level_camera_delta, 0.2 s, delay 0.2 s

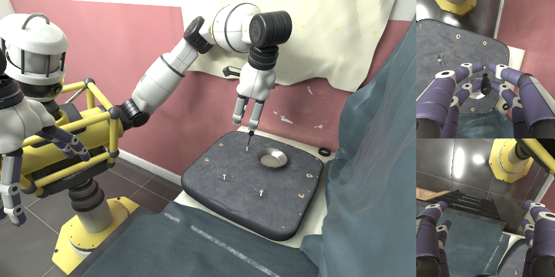R -446 455 445, 0 100 0, 24 0 97, 202, tips 29 -117 235, 29 116 235, -29 116 235, -29 -116 235. L 147 437 745, -5 97 25, 35 -22 91, 11, tips 29 19 235, 29 -18 235, -29 -22 235, -29 24 235. Camera 672, 0 58 82, 100 0 0

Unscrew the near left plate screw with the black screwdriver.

R500500500i500500500m500500500r500500500 L500503499500490499501t500500500i500500500m500548474r500450474
